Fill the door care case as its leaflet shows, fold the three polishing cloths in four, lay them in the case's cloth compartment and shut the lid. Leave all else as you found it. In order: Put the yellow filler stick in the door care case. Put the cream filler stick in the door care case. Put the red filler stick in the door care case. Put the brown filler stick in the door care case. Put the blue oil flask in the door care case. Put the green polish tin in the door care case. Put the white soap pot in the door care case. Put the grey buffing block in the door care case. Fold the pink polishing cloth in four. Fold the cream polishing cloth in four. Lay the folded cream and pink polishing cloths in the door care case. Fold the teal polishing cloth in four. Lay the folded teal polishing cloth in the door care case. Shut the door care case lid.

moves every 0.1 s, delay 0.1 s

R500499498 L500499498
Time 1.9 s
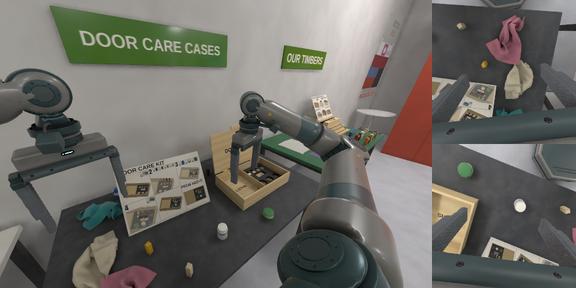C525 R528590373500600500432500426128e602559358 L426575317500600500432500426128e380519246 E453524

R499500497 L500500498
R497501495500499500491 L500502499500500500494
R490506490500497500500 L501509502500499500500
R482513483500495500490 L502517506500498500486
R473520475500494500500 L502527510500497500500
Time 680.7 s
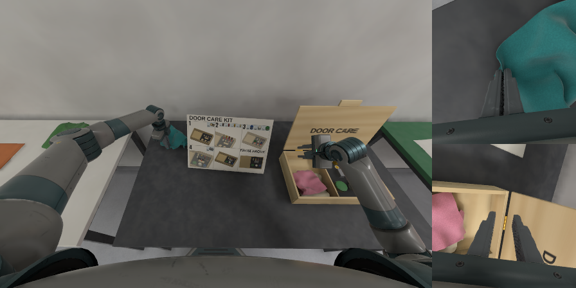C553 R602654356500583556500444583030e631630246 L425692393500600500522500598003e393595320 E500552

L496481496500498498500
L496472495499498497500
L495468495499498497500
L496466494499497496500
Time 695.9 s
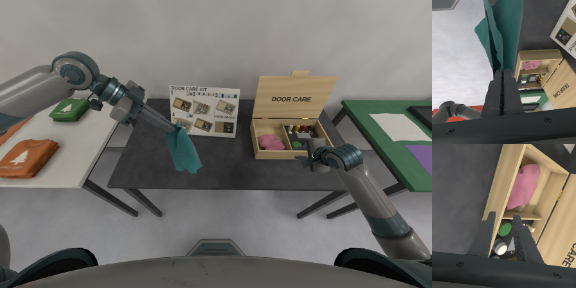C553 R596653355498578562482439577030e633630241 L464596340562578507487501599003e351565293 E500552

R482499494507486493500 L506500508499486503500
R482498494507486493500 L506500508499486503500
R482498494507486493500 L505500508499485503500
R481499494507486492500 L505500508499485502500
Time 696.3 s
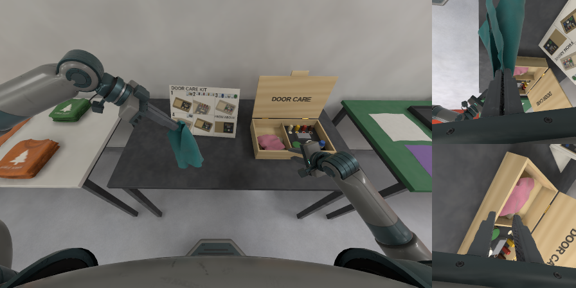C553 R590653354494573568465435567030e634629237 L466597344557580516470502596003e353564296 E500552

R482498495507486492500 L505500508499485502500
R481499494507486493500 L505501508499486503500
R482498495507487493500 L505500508499486503500
R481499494507487493500e507493495 L505500508499486503500
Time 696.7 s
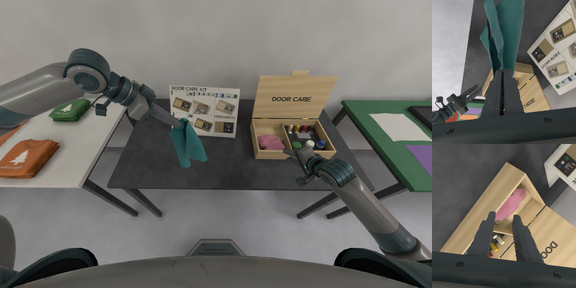C552 R584653352489569572448434555030e635627234 L467597347551582524454502589003e356563301 E500552

R481499494507486492500e507492496 L504500508499485503500
R481499494507486492500e508492496 L504500508499485503500
R481498494507486493500 L504500508500486503500
R481499494507486493500 L504500508500486503500
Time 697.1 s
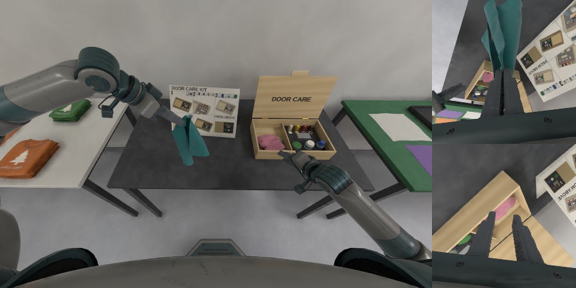C553 R578653351484564575435436540030e637625232 L469598350544584531440502580003e361562306 E500552

R482499494507486493500 L504500507499486502500
R481499493507487493500 L504500507498485502500
R480499493508487493500 L505500507498485502500
R479499493508488493500 L504500507498486502500
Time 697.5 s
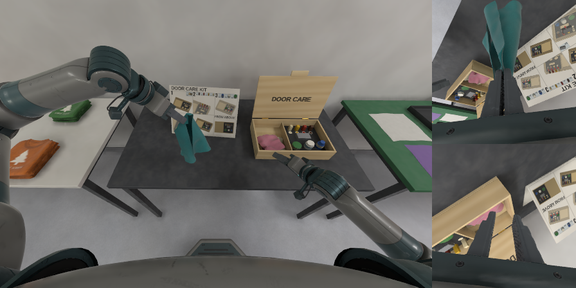C553 R571653349477559577424439524030e639623231 L470598353536586537427501569003e366561312 E500552

R485499495506491495500 L503500504499490501500
hold
R497499498
hold
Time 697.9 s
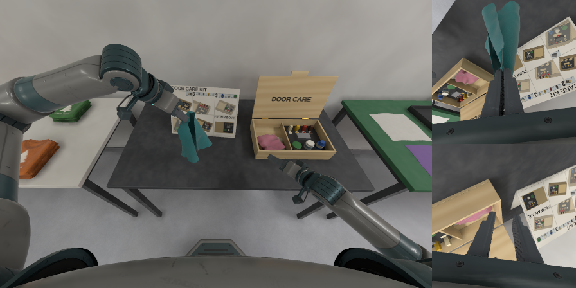C553 R566653347472555578419443511030e639623230 L471598355529587539419501559003e371560316 E500552

hold
hold
R491500497503496498500 L502499502499496500500e506496505
R483500495507493495500 L503500504498491501500
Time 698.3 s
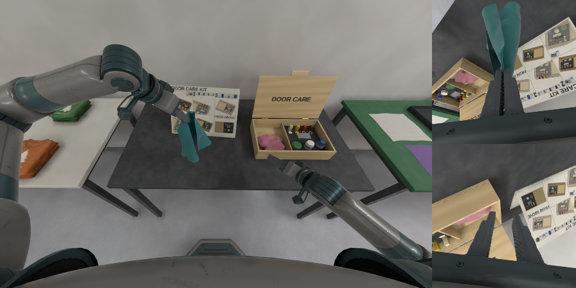C553 R566653347471555578418443510030e640623230 L472598355529587539419501558003e371560316 E500552

R476501493510490494500 L505500506498487501500
R474502492511489494503 L505500506498486501500
R474502491511489494500 L505499507498485500500
R473502491511489494500 L505500506498485500500
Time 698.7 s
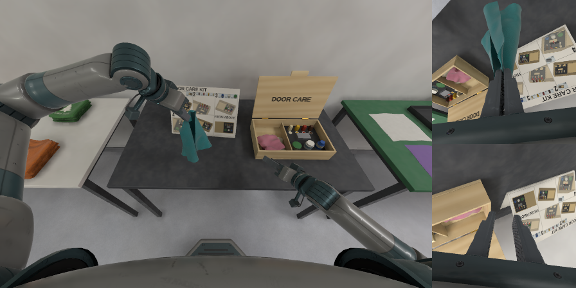C553 R559653346467550580415448497033e638625228 L473599357523588540412501548003e375559320 E500552

R473501491511489493500 L505500506497485501500
R473501491511488493500 L505500506497486501500
R473501491512488494500 L505500507498486501500
R473502491512488494503 L505500506498486501500
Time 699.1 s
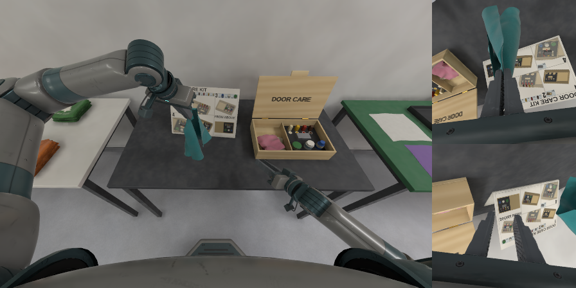C552 R550654343460542581412456479033e635627226 L475599360516590541405502532003e382558325 E500552

R473502491511489494500 L504500506498485501500
R474502491511489494500 L504500505498485500500
R473501491511489494500 L505500506498485500500e517494510
R473502491511489494500 L505500506498486500500e517489509
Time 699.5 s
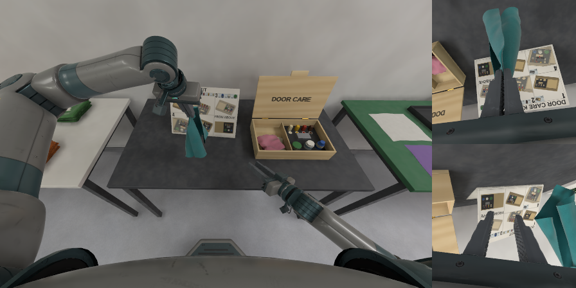C553 R541655340452534581414467462036e633629225 L476599362508591540401502515003e389558329 E500552

R473502490511489493500e499503510 L505500506498486501500e518487509
R474502490511488493503e500503511 L505500505497486501500e517484509
R474502490511488493500e500505513 L504500505497486501500e517480508
R474501491511488494500e498504512 L505499505497486500500e516477507
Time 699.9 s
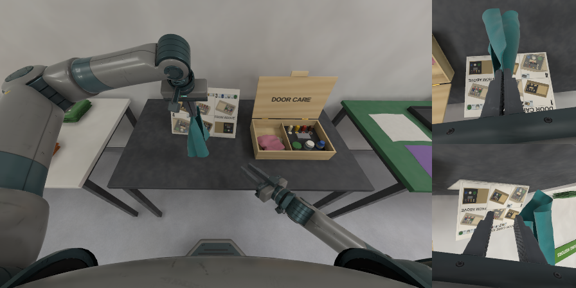C552 R532656338444528578417479448038e631631227 L478600365501592538400501498003e395554332 E500552

R474501491511489494500e497503513 L504499504498487500500e515482506
R475502491510490494500 L503499504498488500500
R479502491508491495500 L503500503499490500500
R483501493506493496500 L502500502499492500500
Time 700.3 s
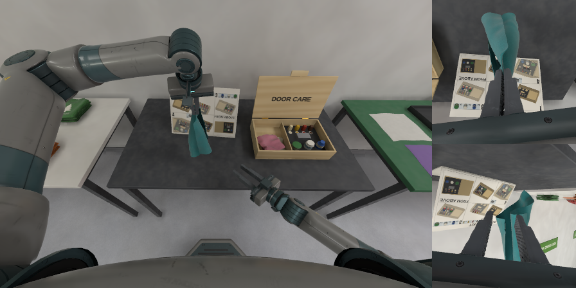C553 R524657335436523573424493435039e630632230 L480600366494594535401501483003e400547334 E500552

R489501495504495497500 Le506496502
hold
L500498499500499500500e501492500
R498499499501499500500 L499499499
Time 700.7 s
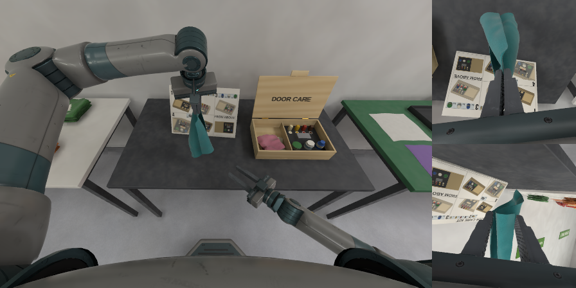C553 R519658333432521570428499430039e630632232 L481600367492594534403500476003e402546335 E500552

R499499499
R499499499 L499499499
hold
hold
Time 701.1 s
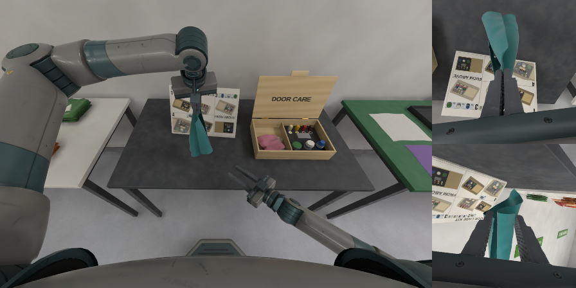C553 R519658333431521570429500430039e630632232 L481600367492594533403500475003e402545335 E500552

hold
hold
hold
hold
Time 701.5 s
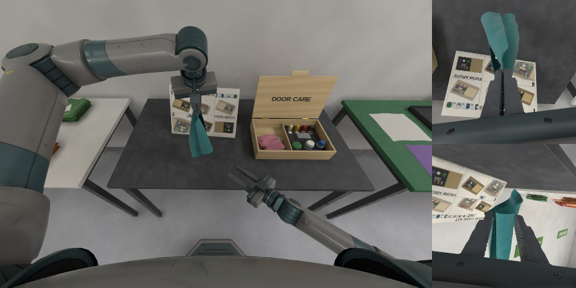C553 R519657333431521570429500430039e630632232 L481600367492594533403500476003e402544335 E500552

hold
hold
hold
R499499499500501500500 L499499499500499500500
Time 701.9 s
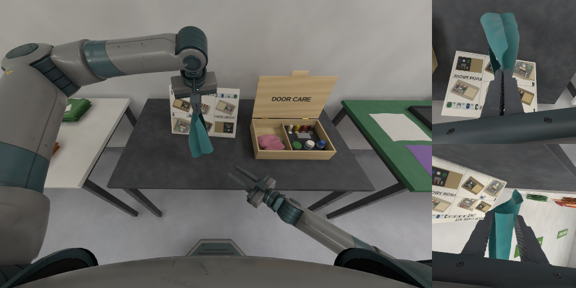C553 R519658333431521570429500430039e630632232 L481600367492594533403500476003e402544335 E500552

L500499499
R497499500501503500500 L500499499500497500500
R495498501501505500500 L501499499500495500500
R492498503502508500500 L502499500500493500500e509497503
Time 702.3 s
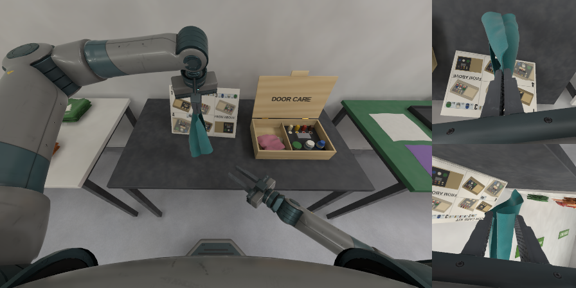C553 R519658333432521571428500431039e629633231 L481600367491594533403500474003e403544335 E500552

R490498504502511500500 L503499500500491500500e510492503
R488498504503513501500 L503499500500489500500
R488497504503515501500 L504499500500488500500e512488503
R488497504503515501500 L504499501500487500500e512489503
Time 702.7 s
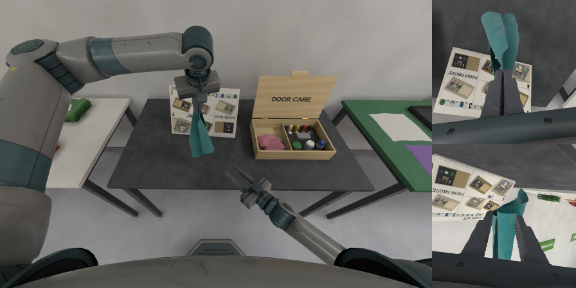C553 R516657335440519578421501439039e618641224 L482600368488594532406500465003e406543336 E500552

R488497504503516500497 L504499501501487500500e513490503
R488498505503516500500 L504499500500488500500e515490503
R488498504503516500500 L504499501500488500500e514485502
R488497504503515501500 L504498501500488500500e514486502
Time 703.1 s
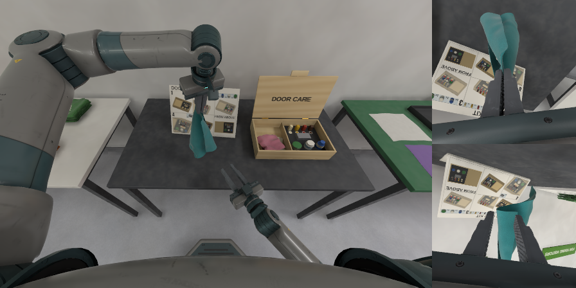C553 R512656337455515588411503454036e596649212 L484600368483594530413500451003e411539337 E500552

R489497503503515501500 L504499500501487500500e513490502
R489497503503515501500 L505499500501487500500
R490497503502515500500 L505499500500488500500e514493502
R492498502501511500500e445496485 L503499500500492500500e510493501
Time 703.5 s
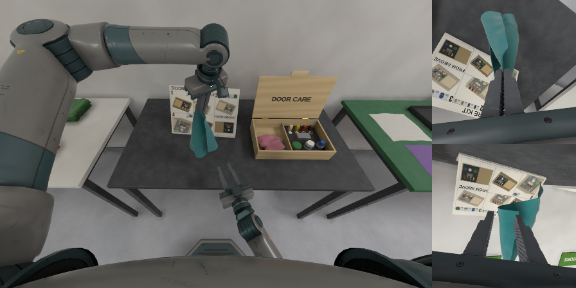C552 R508656338471512595405503470036e570652200 L485600369479594527421500439003e416535338 E500552

Re484500500
Re515504512
R501500499e530507519
Re537507524
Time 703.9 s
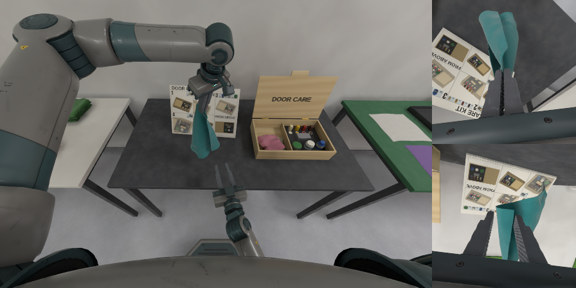C552 R506656339480511597402503480036e559652198 L486600369477594526425500434003e418533338 E500552

R499499499501501500500e529506522 L501499499500498500500
R496498500502505500500e498503510 L502499499500494500500
R492498501502510501500e464500496 L503499500500491500500
R489498502503514501500e444497490 L504499500500489500500
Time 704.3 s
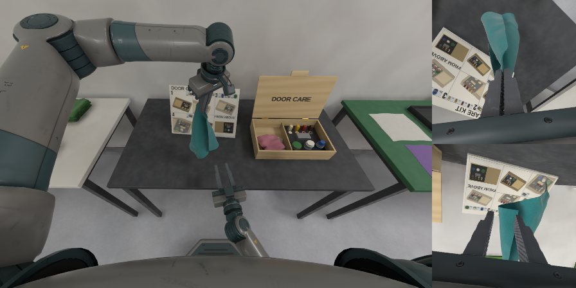C553 R506655339482510598402503482036e566654203 L486600369477594525427500432003e418533338 E500552

R489497502503513501500 L503499500500489500500e512493501
R492498501502509500500e473499503 L503499499500492500500
R497498500e500503511
R500499500500502500497e516506517
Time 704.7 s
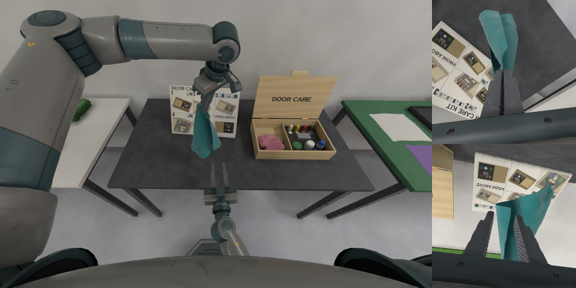C552 R503655340496507600400503496036e551653201 L488600370474594522436500424003e423531339 E500552

R499499500501504500500e506505515 L502499499500497500500
R494499501502508500500e485502511 L503499500500493500500
R490498501502512501500e472501512 L504499500500489500500e511495501
R488497501502514501500e471502519 L504499500500488500500e514488499
